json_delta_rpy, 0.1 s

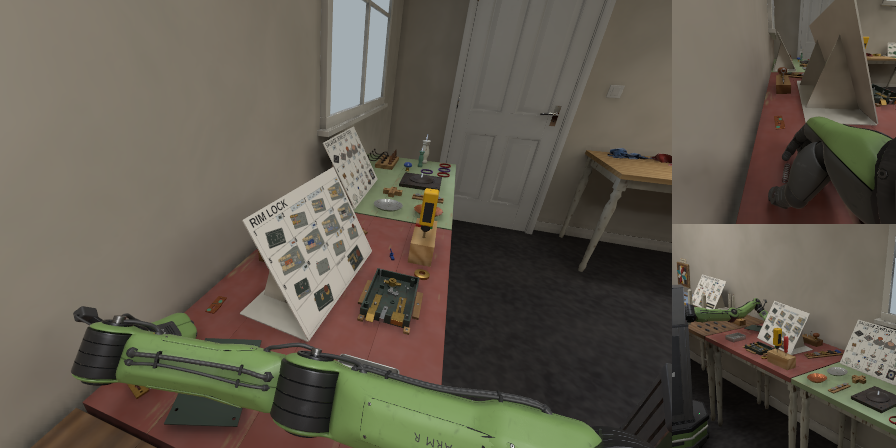R 217 -845 26, 1 -53 -85, -100 -3 1, 26, tips 15 18 125, 15 76 125, 6 43 75, -10 40 66. Base. Camera 360 -293 550, -69 -56 -45, -65 76 3

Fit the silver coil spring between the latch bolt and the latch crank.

{"arm": {"grip": 0.27}}
